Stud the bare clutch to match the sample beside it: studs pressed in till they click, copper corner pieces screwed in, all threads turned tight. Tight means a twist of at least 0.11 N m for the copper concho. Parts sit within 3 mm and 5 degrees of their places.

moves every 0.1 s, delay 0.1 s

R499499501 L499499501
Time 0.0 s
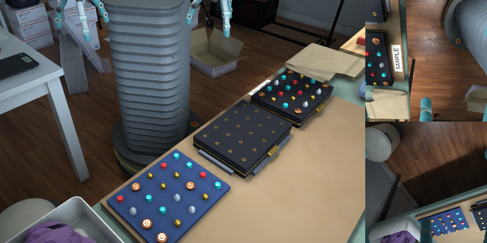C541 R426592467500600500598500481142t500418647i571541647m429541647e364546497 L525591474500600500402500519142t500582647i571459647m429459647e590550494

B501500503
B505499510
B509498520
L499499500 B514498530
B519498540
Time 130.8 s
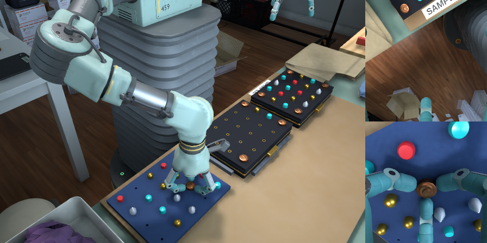C541 R504658367500600500488500401024t500481632i517510633m483510633e443564372 L589591500500600500429500430142t500582647i571459647m429459647e609549565

Rt500498500i499500499m501500499
R499501501t500500499i497498498m503498498
Rt500503497i494497496m506497496
Rt500505497i493496496m507496496
hold
Rm506497497
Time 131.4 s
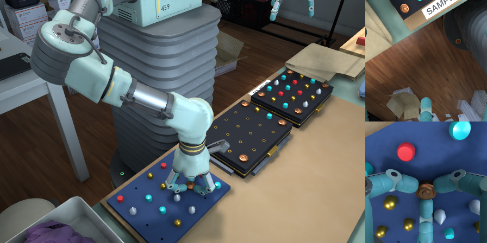C541 R504659368500600500488500401020t500482631i516509631m484509632e443565372 L589591500500600500429500430142t500582647i571459647m429459647e609549565

hold
Rt500503498i495497497m505497497
R499497501t500502499i496498498m504498498
R499495501
R499490500i497498499m503498499
R499485500
R499481500i497499499m503499499
R500478501500499500500t500501499
R501473504500493500500
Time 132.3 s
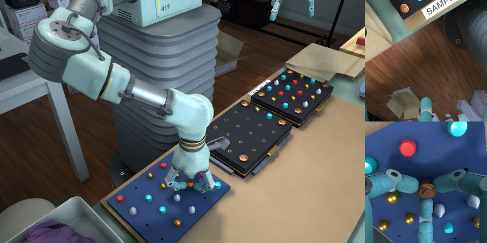C541 R504655367500600500488500401021t500481631i516509632m484509632e441562372 L589591500500600500429500430142t500582647i571459647m429459647e609549565

R501470509500485500500
R503470516500479500500
R505474524500475500500m502498498
R507482530500474500500
R508489534500474500500
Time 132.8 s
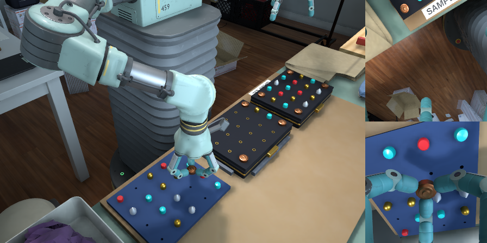C541 R505645372500600500511500401021t500481631i516509632m484509632e441555372 L589591500500600500429500430142t500582647i571459647m429459647e609549565

R508494536500474500500
R508497537500474500500
R508498537500474500500
R509498538501474500500
R509498538501475500500
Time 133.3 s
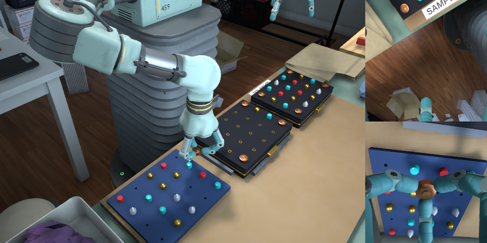C541 R509643386500600500545500410021t500481631i516509632m483508632e448553372 L589591500500600500429500430142t500582647i571459647m429459647e609549565

R509499537500475500500
R508499535500474500500
R507499533500474500500
R506499529500474500500t500501500i498498498m503499499
R505499525500474500500
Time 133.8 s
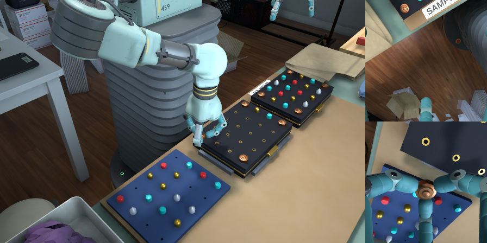C541 R513643400500600500573500431021t500481631i516509632m483508632e457552373 L589591500500600500429500430142t500582647i571459647m429459647e609549565

R505500521500474500500
R504500518501474500500
R503500514501474500500
R501500511500476500500
R500500507500482500500
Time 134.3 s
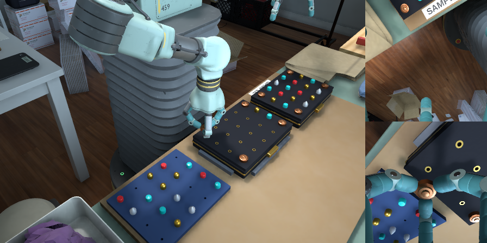C541 R516643407500600500592500461021t500480632i516508632m484509632e464550375 L589591500500600500429500430142t500582647i571459647m429459647e609549565

hold
hold
hold
hold
hold
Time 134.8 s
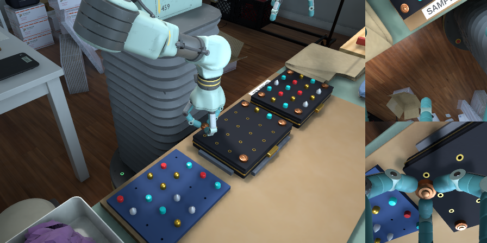C541 R516643409500600500596500472021t500480632i516508632m484509632e465550375 L589591500500600500429500430142t500582647i571459647m429459647e609549565

R499507500t500504498i496497498m505498498
R500516500t500505497i494497497m506497496
R500520500t500506497i494496497
R499517500m506496497
R499512500
R499508500500500499500t500504498i493496497
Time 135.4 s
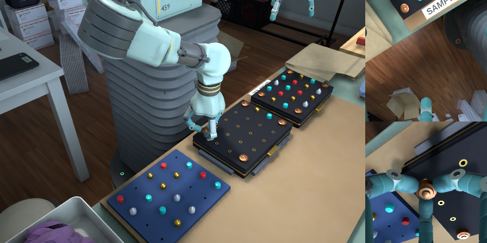C541 R516649408499600500596501472020t500482631i516508632m484509632e466554375 L589591500500600500429500430142t500582647i571459647m429459647e609549565

hold
hold
hold
R499500500500524500500t500506497i493496495m507496495
R499500500500549500500t500508495i490495493m510494493
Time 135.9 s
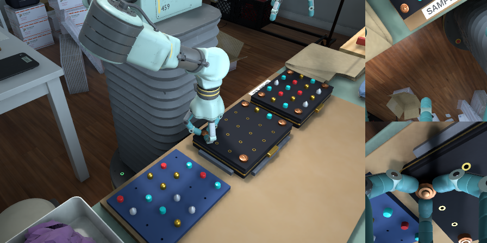C541 R516651408500600500596500472020t500481632i516508632m484508632e466556375 L589591500500600500429500430142t500582647i571459647m429459647e609549565

R498500500500569500500
R498499500500578500500
R498499500500580500500i490495494
R498499500500581500500
R498499500500582500500
